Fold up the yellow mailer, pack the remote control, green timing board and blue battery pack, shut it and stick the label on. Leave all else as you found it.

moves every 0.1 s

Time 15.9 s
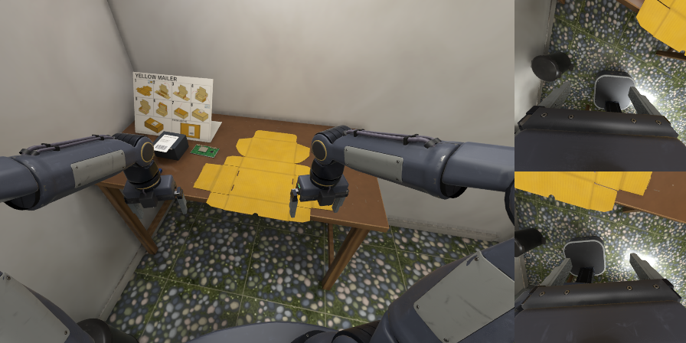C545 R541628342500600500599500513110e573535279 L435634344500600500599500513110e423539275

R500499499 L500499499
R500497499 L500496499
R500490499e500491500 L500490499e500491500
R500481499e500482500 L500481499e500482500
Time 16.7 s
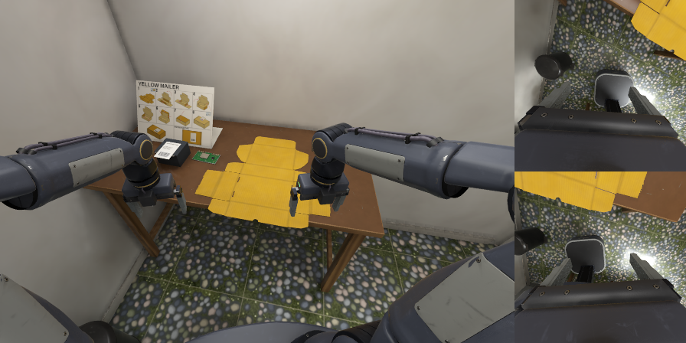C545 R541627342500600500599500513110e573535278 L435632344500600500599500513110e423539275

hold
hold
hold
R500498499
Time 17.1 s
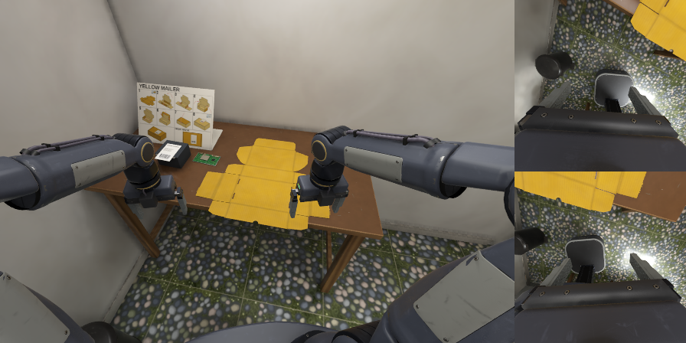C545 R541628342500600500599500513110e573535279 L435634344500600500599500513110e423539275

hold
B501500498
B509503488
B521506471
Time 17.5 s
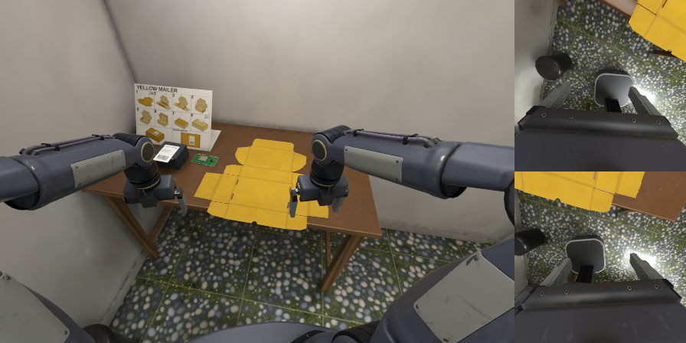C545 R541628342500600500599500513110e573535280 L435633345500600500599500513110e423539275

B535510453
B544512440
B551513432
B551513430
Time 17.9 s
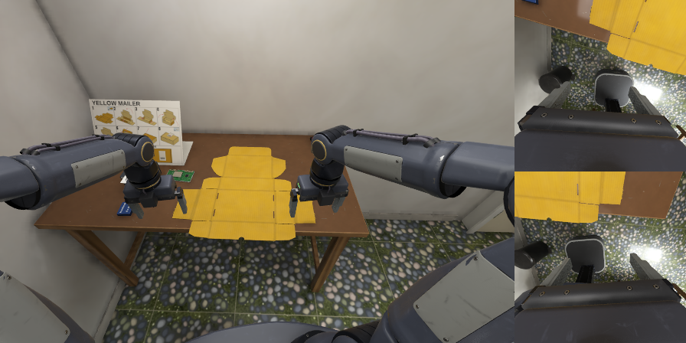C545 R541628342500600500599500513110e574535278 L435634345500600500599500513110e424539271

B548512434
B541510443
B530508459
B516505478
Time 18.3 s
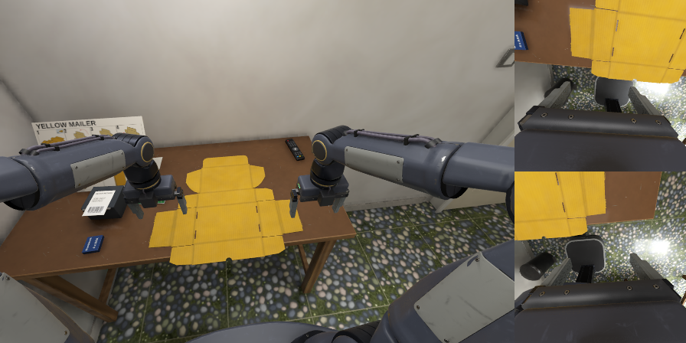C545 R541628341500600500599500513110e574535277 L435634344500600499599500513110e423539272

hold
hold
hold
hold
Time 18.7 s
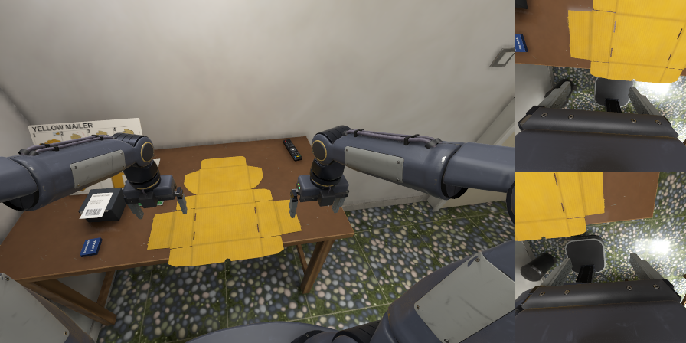C545 R541628342500600500599500513110e573535279 L435633344500600500599500513110e423539275

hold
hold
hold
R498501502500500500470 L500501502500500500470
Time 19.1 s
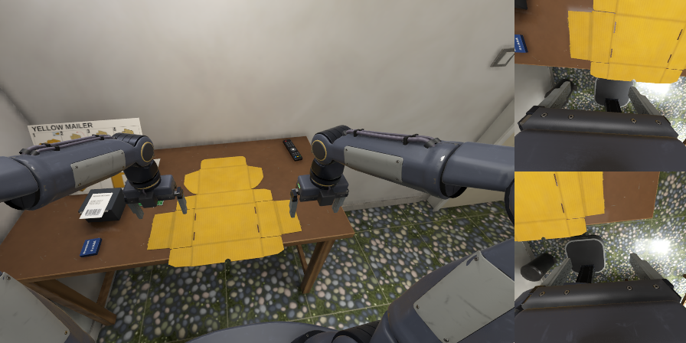C545 R541628342500600500599500513110e573535279 L435633344500600500599500513110e423539275

R488511520500500501500 L498510516
R477522541 L496520533500500499500
R470529553500500501500 L494526543500500498500
R468530555500500502500 L494526545501500498500
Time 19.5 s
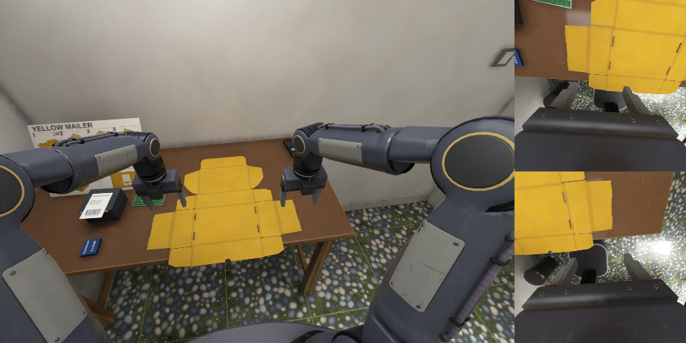C545 R532637358499600499599501513081e567540295 L434642358502600499599498513080e423545287

R469528552 L494524542
R470528551501500502500 L495524541501500499500
R470528552501500502500 L495524542501500498500
R470529553501500502500 L495525542501500498500
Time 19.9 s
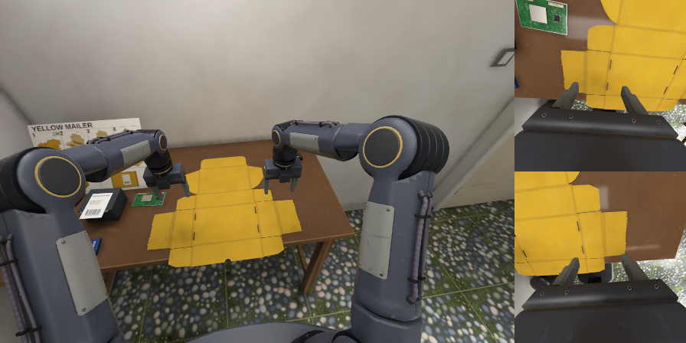C545 R519649380496600499599504513080e556552316 L431652375504600500599496513080e424557303

R471530553501500502500 L494527541501500498500
R473532551501500502500 L493530537
R484536545501500502500 L491532531501500499500
R493539538501500502500 L491532525501500499500
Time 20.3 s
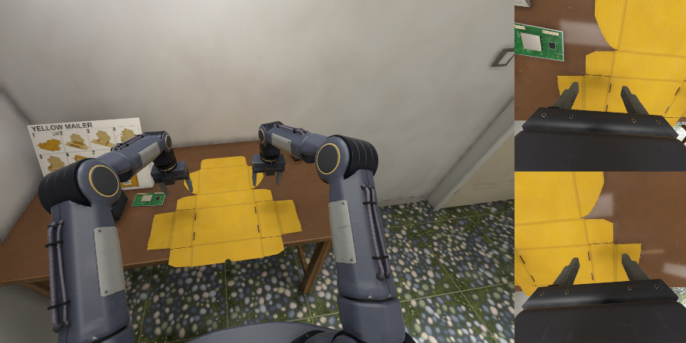C545 R511664399494600498599506513080e546573332 L428665390506600500599494513080e425574316

R501528523 L494522515501500499500
R501514511 L498510506
R501502503 L499501501
R501501501 L499500499
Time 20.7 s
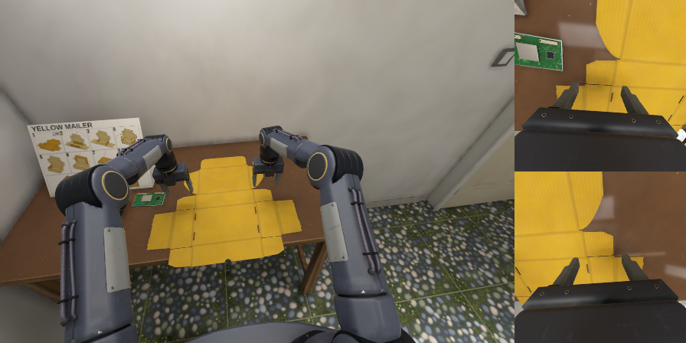C545 R511669404493600499599507513080e543582337 L427669393507600501599493513080e425582319

hold
hold
hold
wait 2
R500498498 L501498499
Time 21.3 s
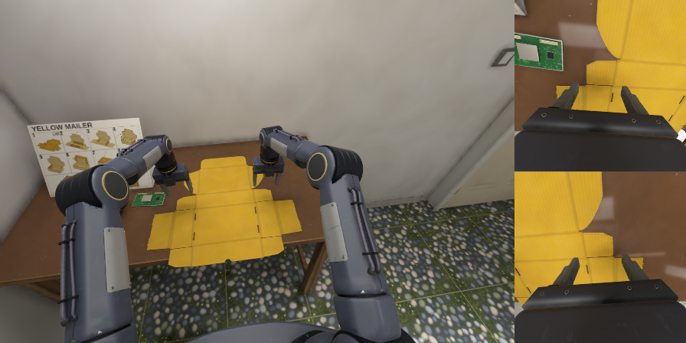C545 R511670404493600499599507513080e543583337 L427670393507600501599493513080e425582319

R501498497 L501498498
R501498498 L501498498
hold
hold
hold
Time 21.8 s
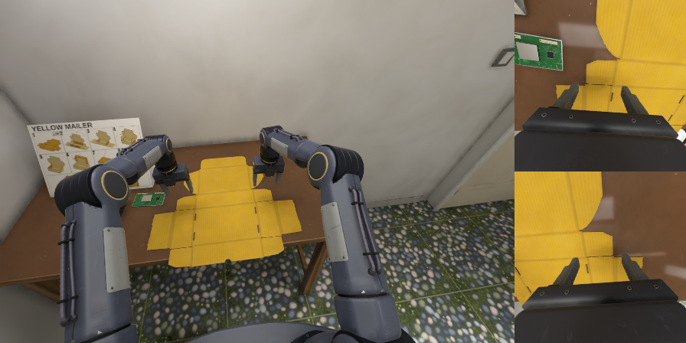C545 R511669404493600499599507513080e543582337 L427669393507600501599493513080e425581319

R500521498 L500521498
R499541498 L500541498
R499546499 L501546498
R499533500 L502533500
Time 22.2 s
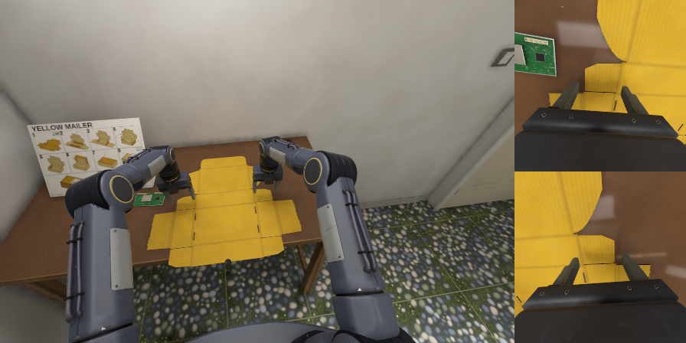C545 R511682404493600499599507513080e542589339 L427682393507600500599493513080e425588322

R498519499 L502519499
R497511498 L503511499
R494505498 L507505500
R492500498 L510500501
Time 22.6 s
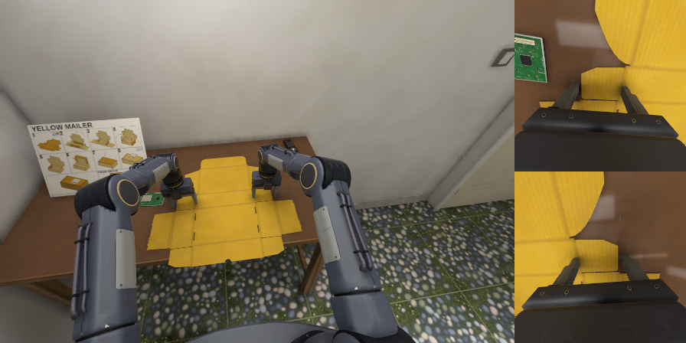C545 R509688404494600499599507513080e541593340 L428688393507600501599493513080e425592323

R492494497 L509493500
R494486498 L506485500
R488471497 L512471500
R485464496 L517464501
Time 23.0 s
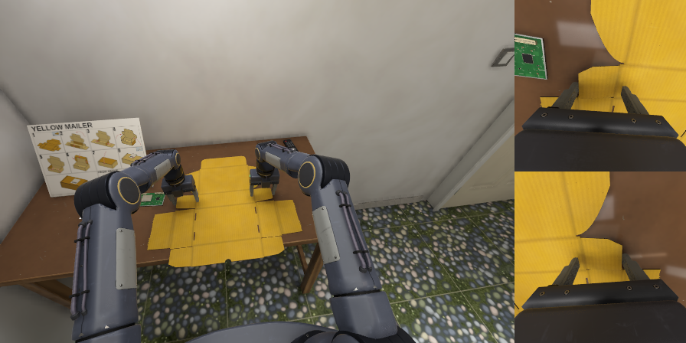C545 R507683404495600499599505513082e540590339 L430683393505600501599494514081e427588322

R495474497 L507475499
R511495499 L491495497
R518504502 L482504496
R513502501 L488502498
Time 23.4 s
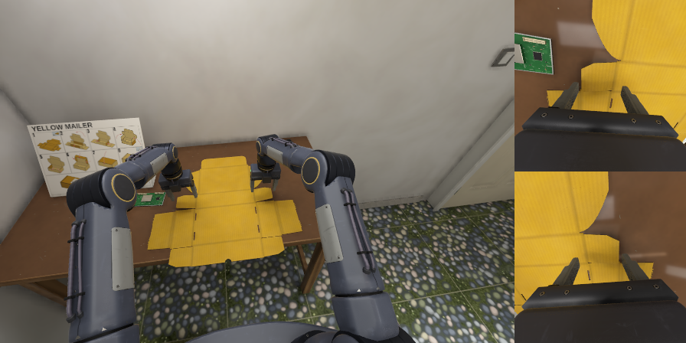C545 R509678404494600499599506513080e541587338 L429678393507600501599493513080e426586321

R506499500 L494500498
R504500499
hold
L500499499
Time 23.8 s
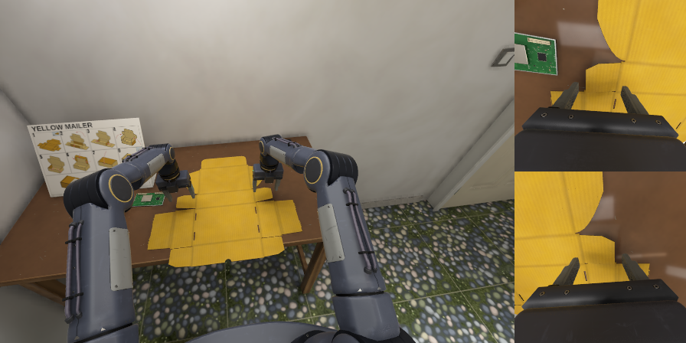C545 R511678404493600499599507513080e542587338 L427678393507600501599493513080e425586321

hold
hold
R501513498499500504500 L501514499501500496500
R500526498499500508500 L502526500501500493500
R495524498499501507500 L507524500501500493500
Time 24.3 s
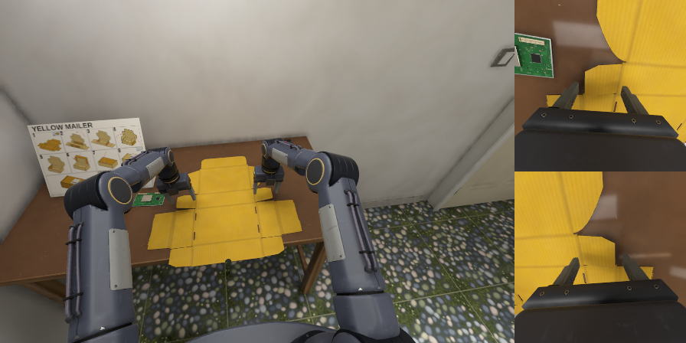C545 R511683404488599498598512513080e545590340 L427684393511599501598488513080e423590322

R489506498500500504490 L513505501501500495490
R488488497500500504500 L513489500501500496500
R490479497500500505475 L510479500501500496475
R487473497499500507500 L514473501501500493500
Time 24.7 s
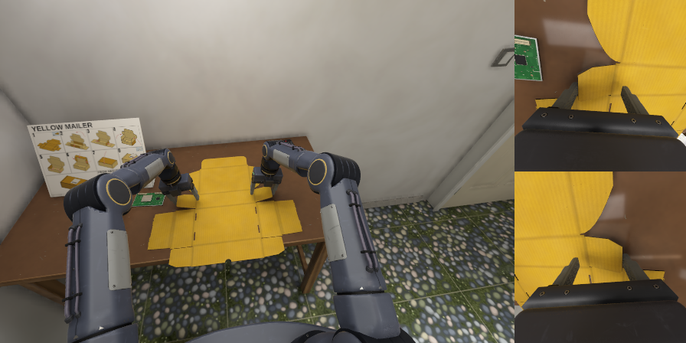C545 R507682404482598498598518512081e546590340 L431682394517598502598483513075e422589321

R483472496499500509460 L519471501501501490463
R477476495498500512469 L524477502501501488500
R476481495498500512471 L524481502502500488480
R473487496498500512500 L528488502502500489500
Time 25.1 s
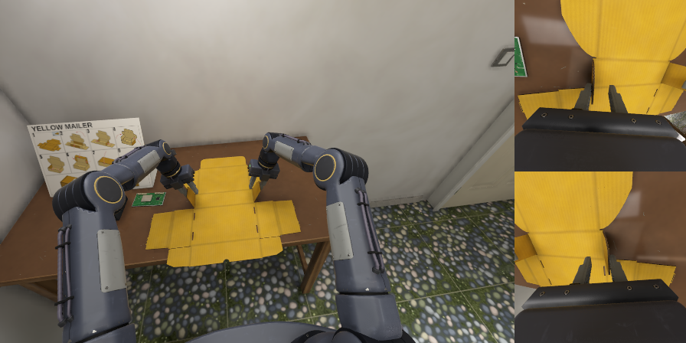C545 R499672402469595496594532512027e548587338 L439672395532595504594468512026e420586319

R471496495499500510500 L529496502501500490500
R471508495499500508500 L531508503501500492500
R471517495 L529517503
R475523495500500502500 L526522502
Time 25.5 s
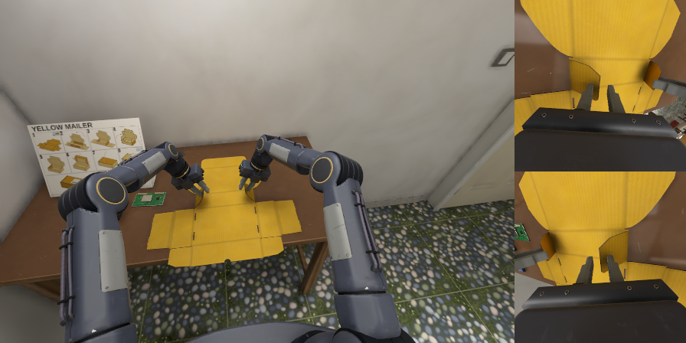C545 R487674401459591494590542511026e546591340 L451674396541591505590458511026e421589321

R481523496 L519523501
R490518497 L511518500
R495511498 L506511499
R498505499 L502505499
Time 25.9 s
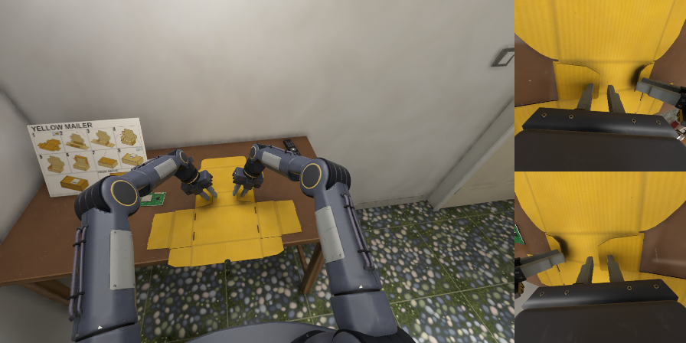C545 R482682400458591495590542511026e542596341 L456682397541591505590458512026e424594323

R501500499500500500504e502506501 L500500499500500500504
R510484500501500496500 L491484498500500504500
R521468501501500491519 L480467497499500509519
R529461503502500487500 L471461495498500513500
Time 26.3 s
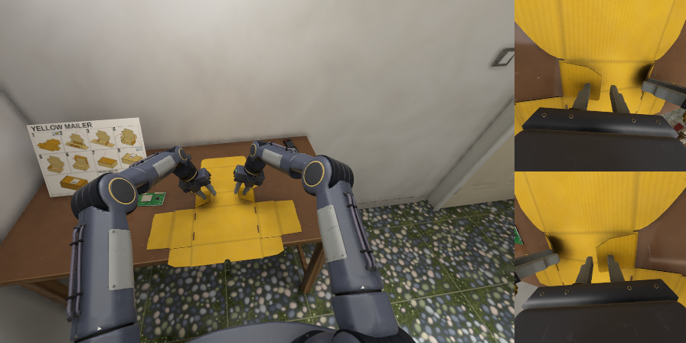C545 R485677401463593495592537512034e543592340 L453677396536593505592463512043e425589322

R533466501502500486540 L468466492498500514536
R530470493502500487535 L473470485498500512500
R526470482501500490500 L480470476499500510500
R522480467501500492500 L488480462499500508500e494461477
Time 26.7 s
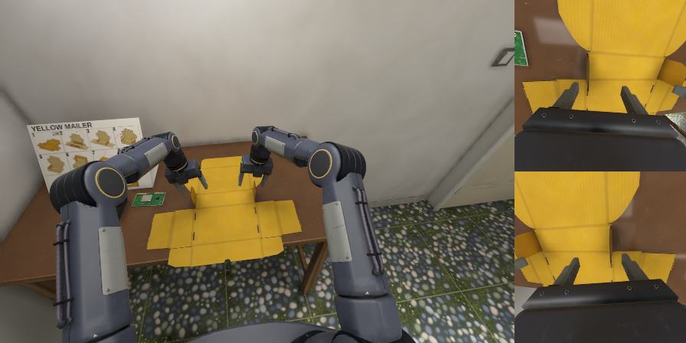C545 R497664398480598498597520512080e544578335 L442664391520598503597480513079e426576317

R521492455501500492500 L492492452499500508500e493461473
R521500449501500491500 L493500445499500508500
R521501448500500492500 L493502444499500508500
R522501447500500495500 L493501443499500506500
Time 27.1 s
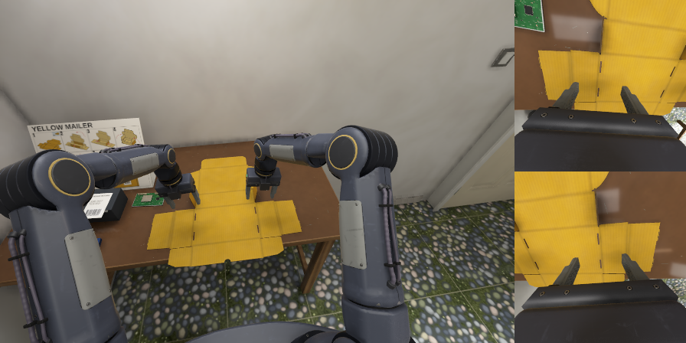C545 R506663380491600499599509512080e548561325 L438663371509600502599491513079e424560305

R521501447 L494500444
R522500446 L493500442
R521501447 L493502444
R518509456 L494509453
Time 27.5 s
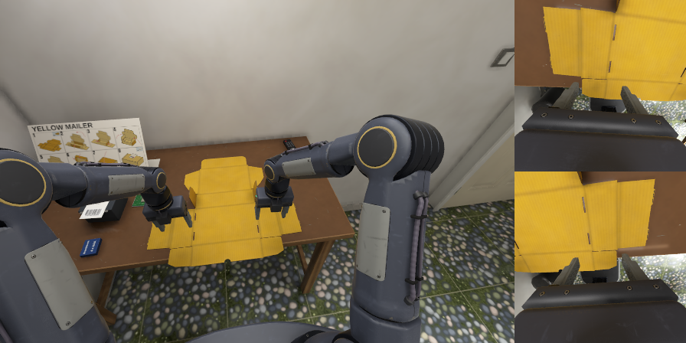C545 R514663359493600500599507512080e554550314 L435663348507600502599493513079e421549292

R513517467 L497516465
R508516481 L498516480
R504510489 L499510488
R502503495 L500503494
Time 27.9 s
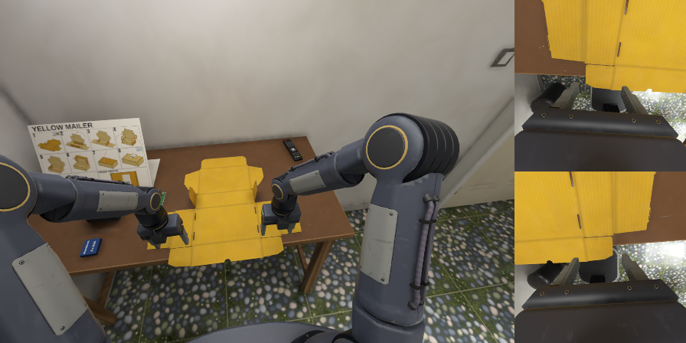C545 R518669349493600499599507512080e555549313 L434669338507600501599493513079e420548290

R501501497 L500501497
hold
hold
hold
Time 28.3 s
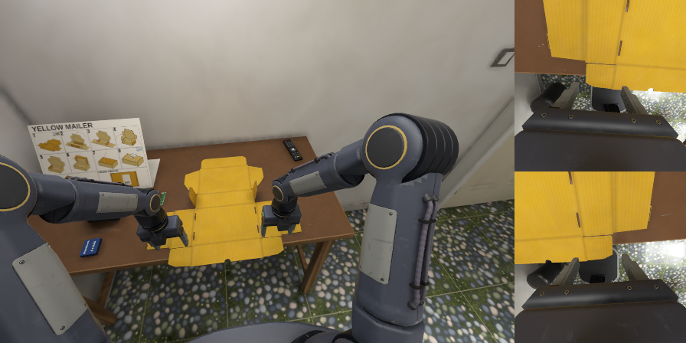C545 R518669349493600499599507512080e555549313 L434669338507600501599493513079e420548290

R499521498 L500521499
R498542498 L499542499
R498546498 L499546499
R498534499e489522520 L500533499
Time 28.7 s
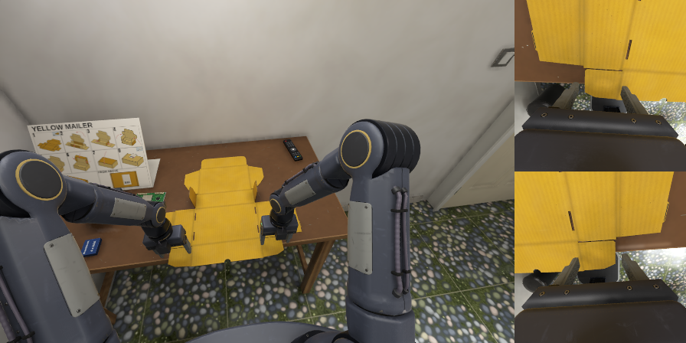C545 R517684348493600499599507512080e550556320 L434684338507600501599493513079e420556299

R499520498e493515513 L503519499
R498512498e494510508 L504512499
R494504499e493504504 L507505501
R491500498e493502501 L509500500
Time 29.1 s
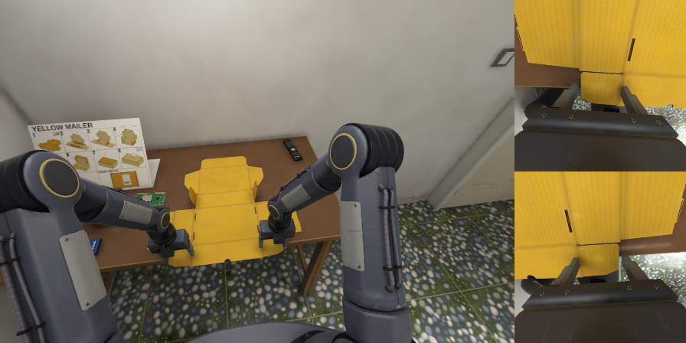C545 R516688348493600499599507512080e547560324 L436688338507600501599493513079e421559304

R492494498e497498498 L508494500
R494486498500500500500e502493494 L506486500
R488472498 L512472501
R485464497 L517464501
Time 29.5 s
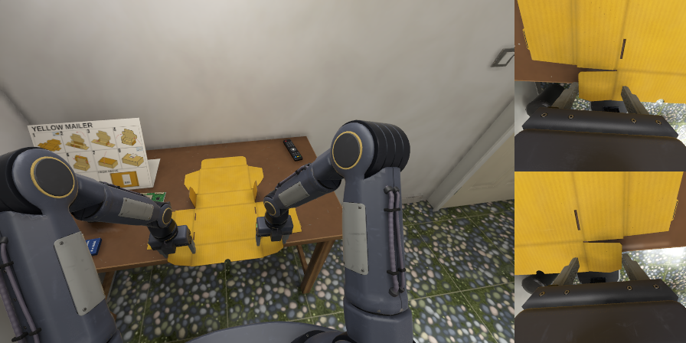C545 R514683348494600499599506512082e547557321 L437683338505600501599494513081e423556301

R495476498 L506476500
R511495500 L491494498
R518504502 L482504497
R512502502 L488503498
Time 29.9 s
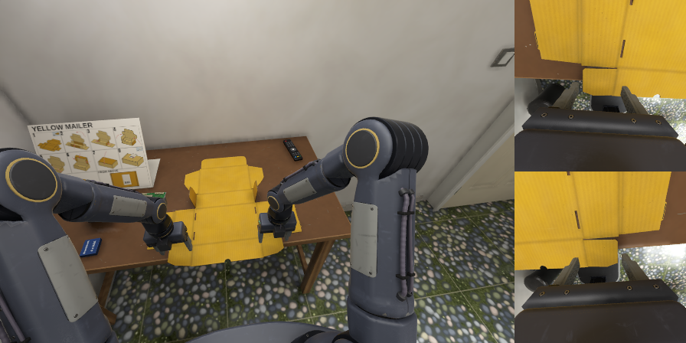C545 R516678348493600499599507512080e551554318 L435678338507600501599493513079e421553297

R506500500 L494501498
R503500499
hold
L500499499
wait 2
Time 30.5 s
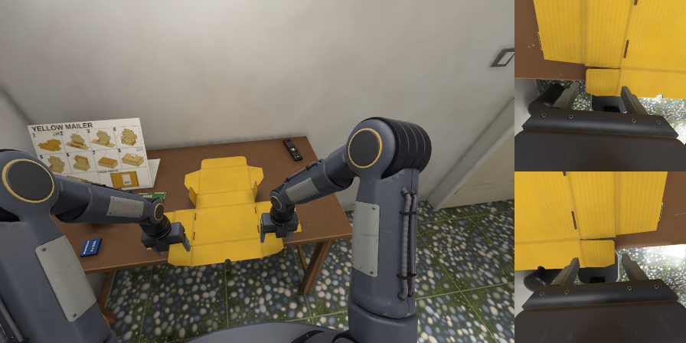C545 R517678348493600499599507512080e552554319 L434678338507600501599493513079e420553297

R501514499500500504500 L501514499500500496500
R500526500499500507500 L503526499501500493500
R495522499499500507500 L507522500501500493500
R489506498500500505490 L512505502501500496490
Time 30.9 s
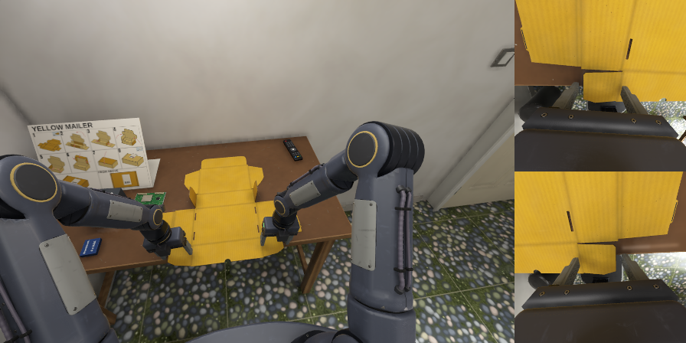C545 R517686348486599498598514512080e555560323 L435686338514599502598486513079e415559300

R488489497500500504500 L513489501501500496500
R490479497499500504475 L512479500501500495475
R487473498499500507500 L513473500501500493500
R479473497499499511468 L522474501501501490471
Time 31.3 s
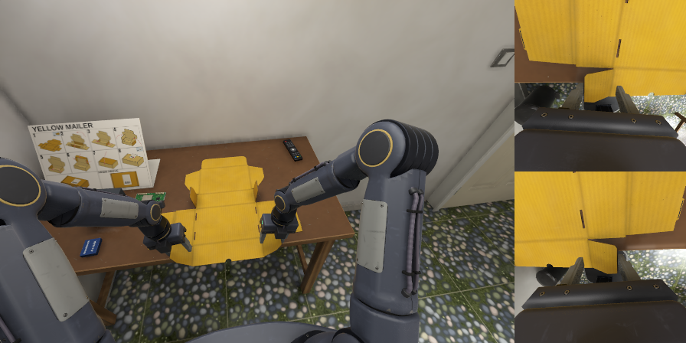C545 R514680348482598497598518512063e559557321 L437680339518598503597482513059e413556296

R478477497499500512500 L523478503501501488500
R476480496499500512485 L524480503502500488485
R473488495499500512500 L527488502502500488500
R471497495499500510500 L529497502501500490500
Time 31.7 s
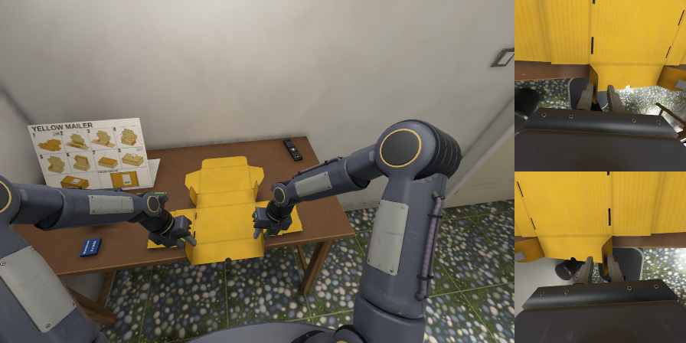C545 R505672347467594496593533512026e565557319 L447671340533594504594467512025e408556291

R470509495499500507500 L530509503501500492500
R471517496499500504500 L529517503
R476522496 L525522502
R483522497500500501500 L518522501500500499500
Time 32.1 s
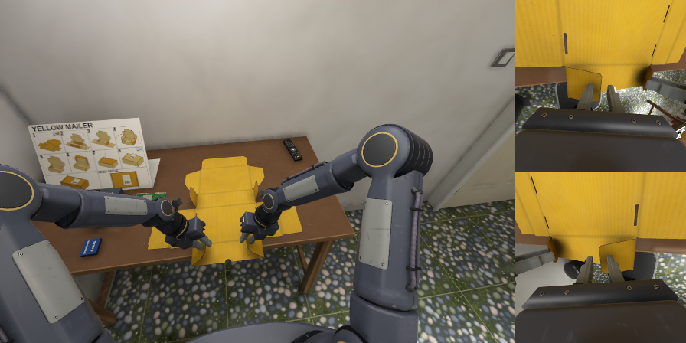C545 R492677345459591494590542511026e560563326 L460677341541591505590458511025e410561298

R490518497 L511518500
R495511498 L506511500
R498505499 L503505500
R501500499500500500504 L500500499500500501504
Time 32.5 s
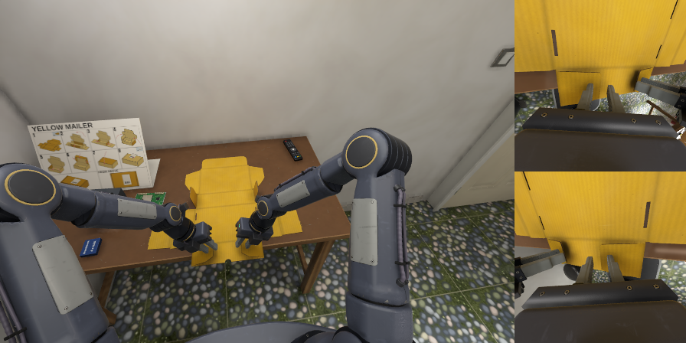C545 R489683345458591495590542511026e556567329 L463683342542591505590458511025e410565303

R510484501501500496500 L491484498500500505500
R520468502502500491519 L480468497499500510519
R529463503502500487500 L471462495499500513500
R532468503501500486540 L468468495498500514540e514472476
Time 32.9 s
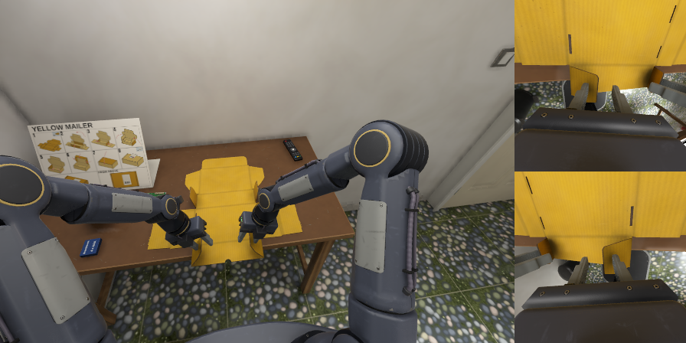C545 R495673346468595496594532512045e556557321 L456673341532595504594468512044e416555296

R528469509501500487540 L471469501498500513540
R523470515501500489540 L475470509498500511540
R526480524502500490527 L470480517499500510527
R532493532502500490500 L462493523499500509500
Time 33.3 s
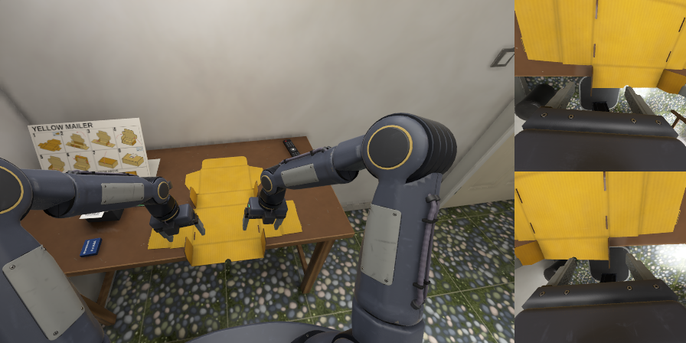C545 R506662352484599498598517513101e555549313 L445662344516599502598484512100e419548290

R536501537501500492500 L456501527499500508500
R537502537500500494500 L455502527499500506500
R539502538e514515514 L453501527
R538502537501500498500e516517514 L454502526500500502500
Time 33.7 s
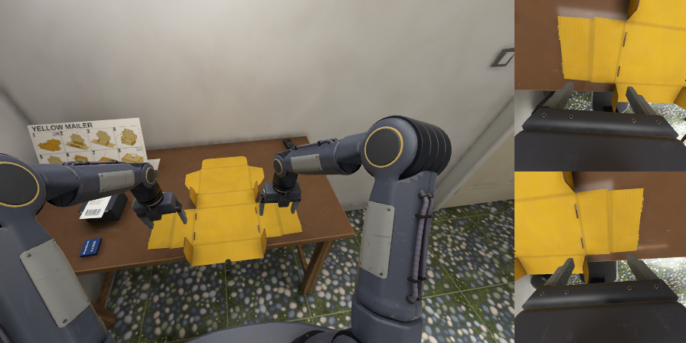C545 R519662365492600498599508513101e558554317 L429662354508600501599492512100e417553295

R532509531 L462509522
R523516523 L472517517
R514516513 L484516509
R508510507 L491509505
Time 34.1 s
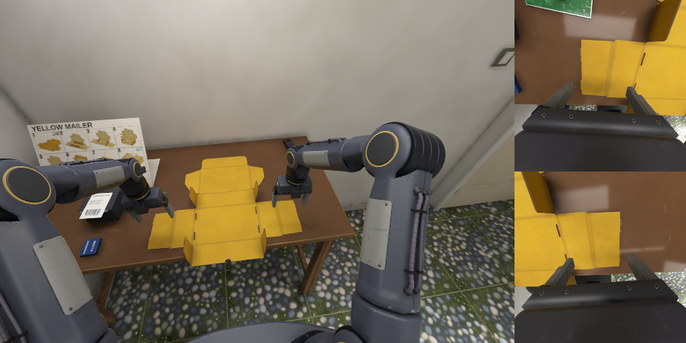C545 R531668377493600499599507513101e562560322 L414668362507600501599493512100e412561300

R504503502 L496503501
R501500500
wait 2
R500500499
hold
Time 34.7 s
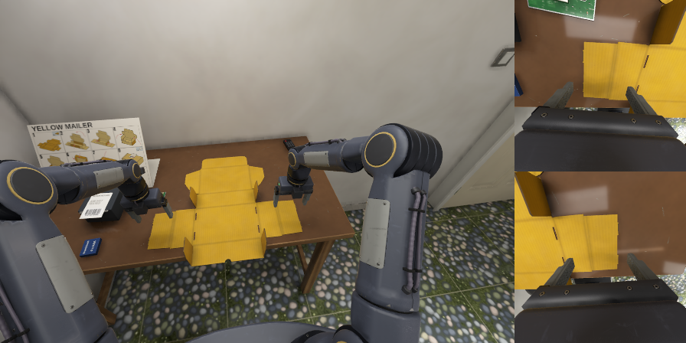C545 R532669379493600499599507513101e563561323 L412669363507600501599493512100e412562300

hold
hold
R501521498 L502522500
R501542498 L503542500
R501547498 L503547500
